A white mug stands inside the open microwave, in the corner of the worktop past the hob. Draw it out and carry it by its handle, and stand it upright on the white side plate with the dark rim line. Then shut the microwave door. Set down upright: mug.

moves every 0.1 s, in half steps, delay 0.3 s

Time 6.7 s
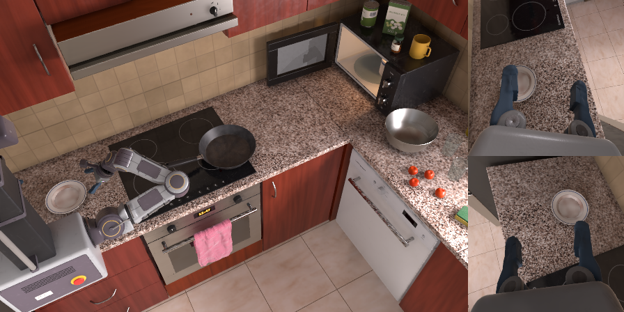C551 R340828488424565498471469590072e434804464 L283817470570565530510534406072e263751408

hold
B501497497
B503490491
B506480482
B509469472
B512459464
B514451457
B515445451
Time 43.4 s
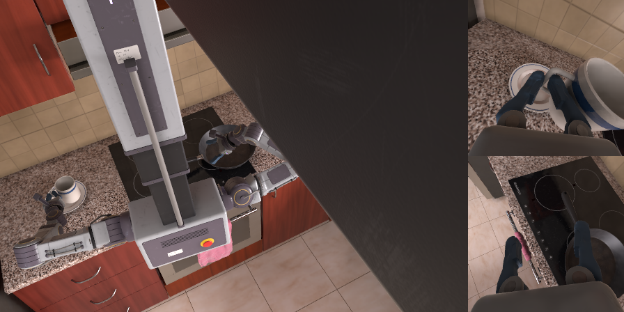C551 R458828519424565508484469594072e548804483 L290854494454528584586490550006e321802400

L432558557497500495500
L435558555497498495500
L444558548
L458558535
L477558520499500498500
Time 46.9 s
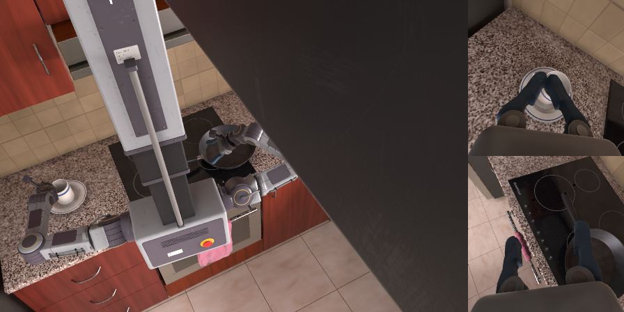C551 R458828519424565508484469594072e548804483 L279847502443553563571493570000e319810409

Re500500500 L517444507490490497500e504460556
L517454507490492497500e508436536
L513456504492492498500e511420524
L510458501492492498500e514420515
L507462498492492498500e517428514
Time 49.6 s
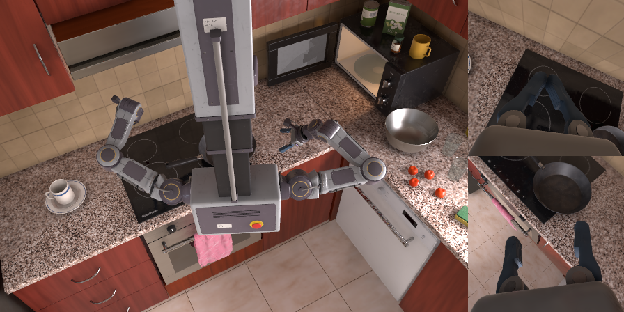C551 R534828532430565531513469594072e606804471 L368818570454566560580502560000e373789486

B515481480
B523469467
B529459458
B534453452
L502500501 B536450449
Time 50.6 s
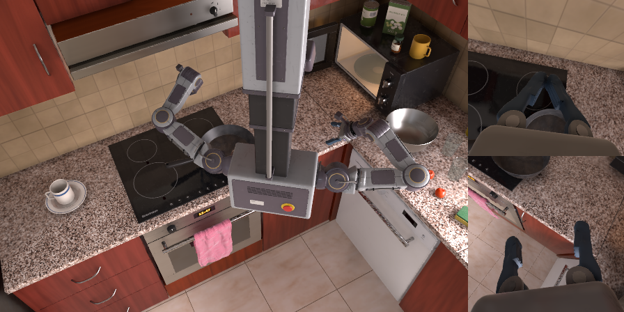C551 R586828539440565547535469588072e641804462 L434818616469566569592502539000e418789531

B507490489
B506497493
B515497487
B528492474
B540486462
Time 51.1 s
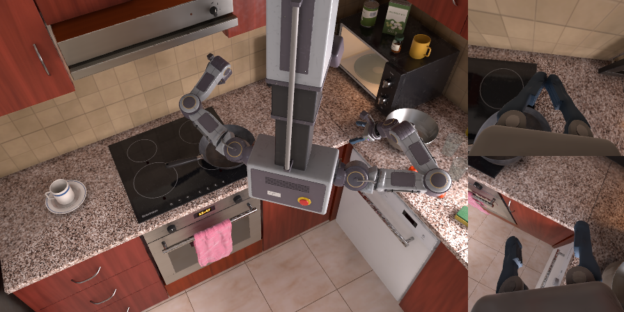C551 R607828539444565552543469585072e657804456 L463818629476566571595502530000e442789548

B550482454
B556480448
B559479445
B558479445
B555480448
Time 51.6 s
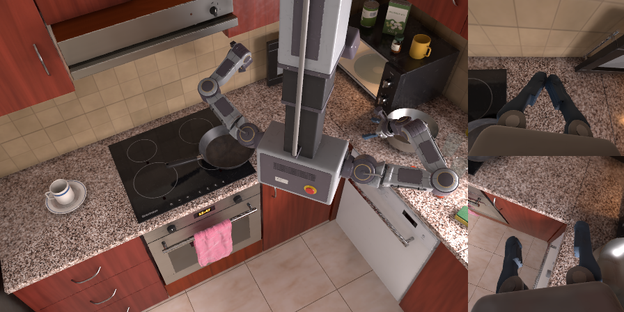C551 R626828545451565559553469579072e664804457 L494818653485566574598502518000e460789572

B549483454
B540486462
B528490473
B515495485
hold
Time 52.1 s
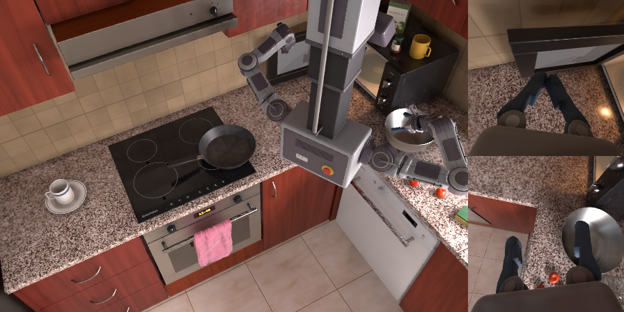C551 R658828551464565567567469567072e678804456 L549818682499566576600502499000e501789609

hold
hold
hold
hold
hold
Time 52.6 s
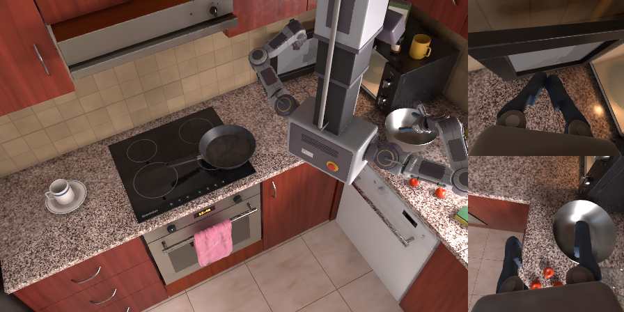C551 R664828551466565568570469564072e682804456 L560818686502566575600502495000e513789617

L495500522
L492500548e510490501
L485500581498500499500
L482498605498500499500
L478498621496500501500
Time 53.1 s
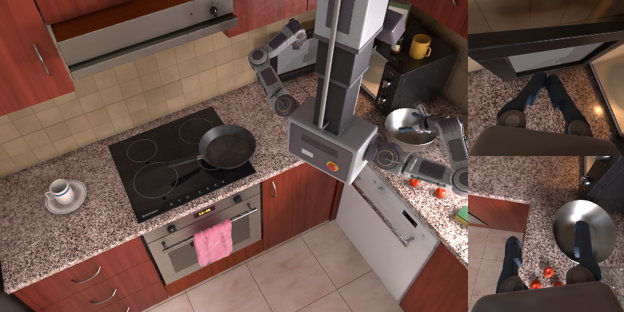C551 R664828551466565568570469564072e682804456 L559818687502566575600502495000e513789617

L477498623
L481504603498500499500
L484514579500500500500
L483530562498498499500e629530510
L491532543498500501500e612540509
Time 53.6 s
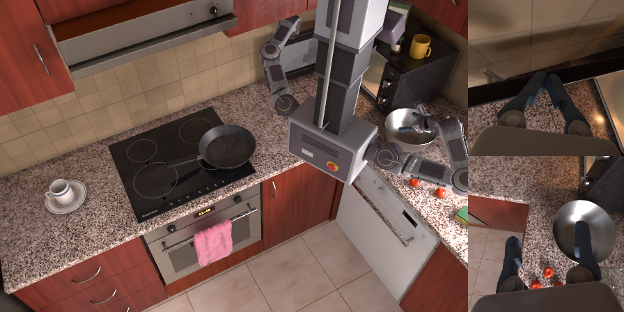C551 R664828551466565568570469564072e682804456 L555818711502569573600502495000e525786621

L498538527499502502500e561538506
L504546499498504501500e469512505
L511538470498506499500e399492502
L522516442498508499500
L532506418496512501500
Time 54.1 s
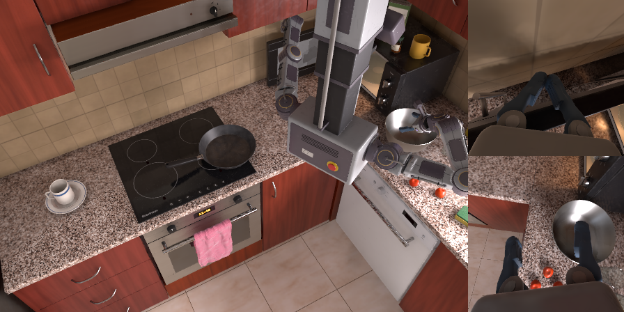C551 R664828551466565568570469564072e682804456 L553825721502570571600502495000e547792624

L540508404491514501500
L546510399487516502500
L554512397485516502500
L563514398483516501500
L572516401485516502500
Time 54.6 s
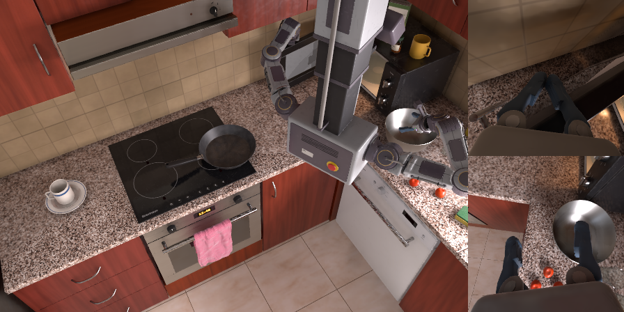C551 R664828551466565568570469564072e682804456 L559829707507573568599501488000e526790622

L579514407484518504500
L585510413489518503500
L592506419493516502500e537480503
L598504427498516499500e544474501
L602504435500516500500e552476501
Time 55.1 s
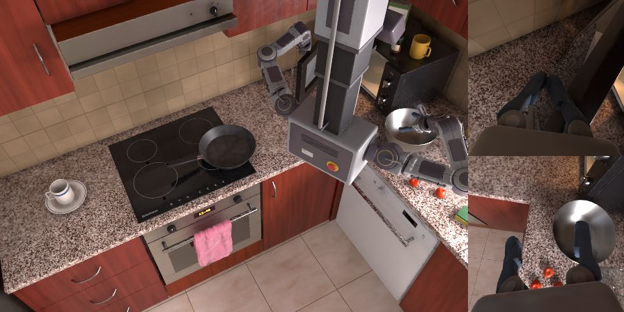C551 R664828551466565568570469564072e682804456 L574832686514579559597501476000e522789620

L606502442501516498500
L610502450501516498500
L609500458501516498500
L609500466501516498500
L602500475502514499500
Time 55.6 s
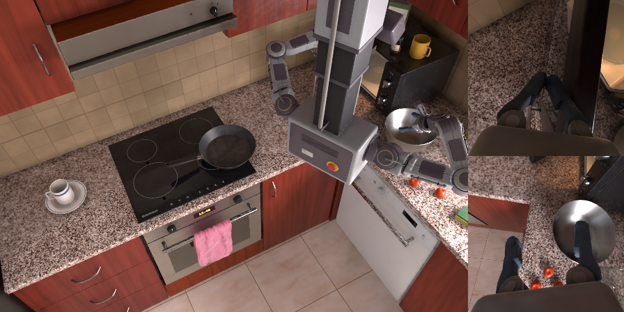C551 R664828551466565568570469564072e682804456 L595832672521580557594501465000e531784621

L595500483503512497500
L587500489503510497500
L579500495502510499500
L574500498502510499500
L568500502502510499500
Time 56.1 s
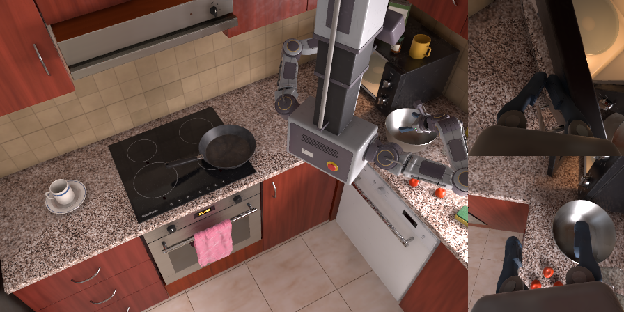C551 R664828551466565568570469564072e682804456 L618832666527579556590500456000e548782620

L561500504502508499500
L556498507501508498500
L550498507501506498500
L544498507501506498500
L540498506502506499500
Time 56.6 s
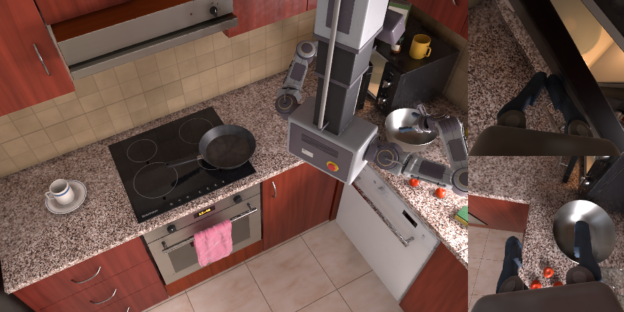C551 R664828551466565568570469564072e682804456 L633833666531578554586500450000e562783617

L539500508
L539500508502504499500
L537500509502504499500
L534500511
L530500511
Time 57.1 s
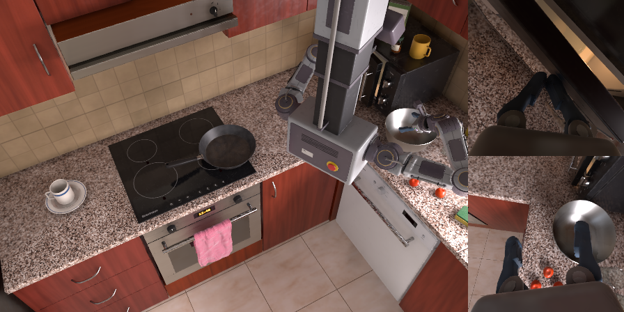C551 R664828551466565568570469564072e682804456 L642833668534577553584500446000e572785613

L529506513500500500500
L531504514
L530500511501502498500
hold
hold
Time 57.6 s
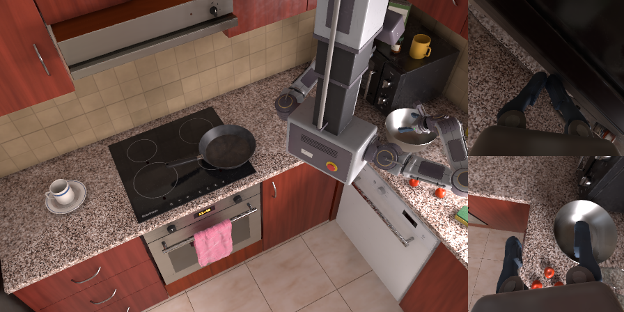C551 R663828551466565568570469564072e682804456 L648832670535577553583500445000e582789607

hold
hold
L506510502
L495506496
L476500489502500499540e417482567
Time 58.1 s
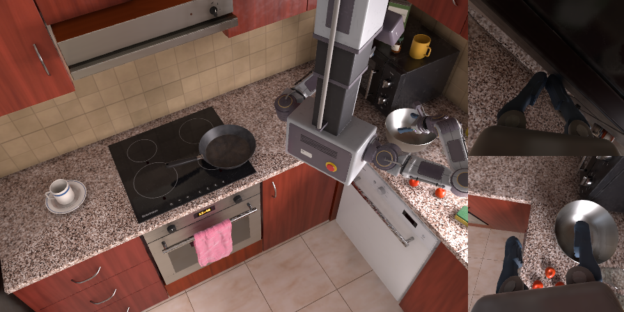C551 R663828550466565568570469565072e682804456 L648832670535578552583500444000e588793602

L452494479500500500540
L428480476500500500540
L414468480501500498540
L417470483501500498540
L435476486500500500540
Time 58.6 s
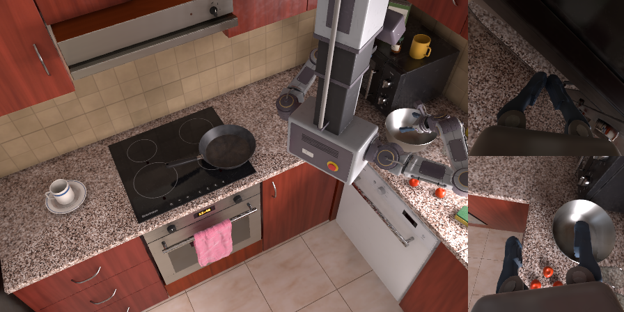C551 R664828551466565568570469564072e682804455 L644833668536577553583500444001e577790612

L456484493499500502540
L478490495499500502540
L490496499500500500533
L496498499
hold
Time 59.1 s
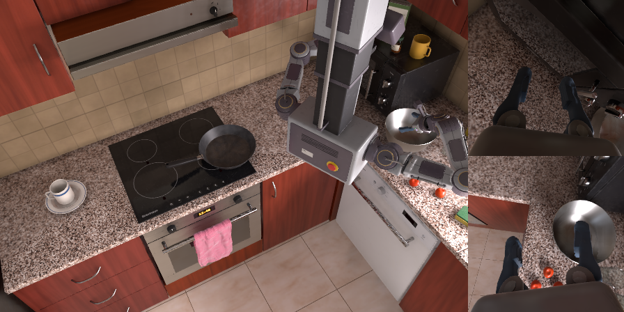C551 R664828551466565568570469564072e682804456 L630827665536576553583500444043e558786620

hold
hold
hold
hold
hold
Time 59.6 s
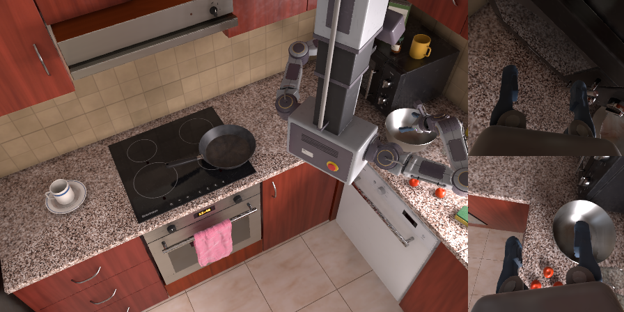C551 R664828551466565568570469564072e682804456 L629827665536576554583500444072e556786620

hold
hold
hold
hold
hold
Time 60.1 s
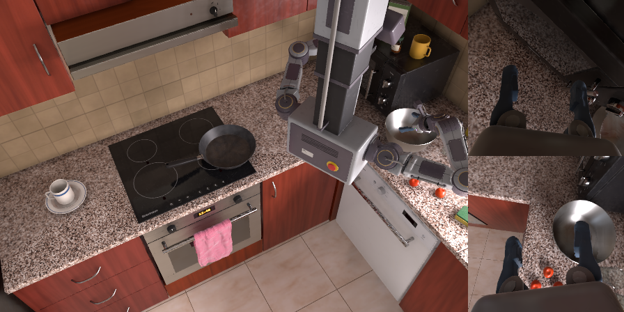C551 R664828551466565568570469564072e682804456 L629827665536576553583500444072e556786620

hold
hold
hold
hold
hold
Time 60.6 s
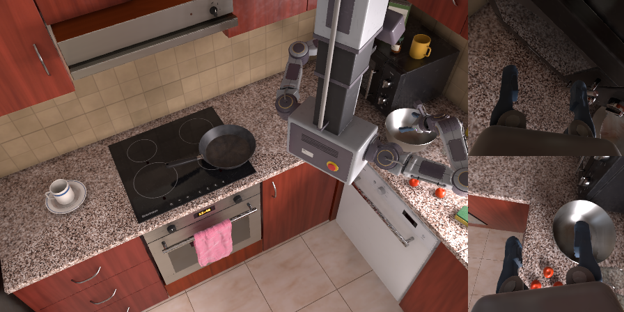C551 R664828551466565568570469564072e682804456 L629827665536576553583500444072e556786620

done
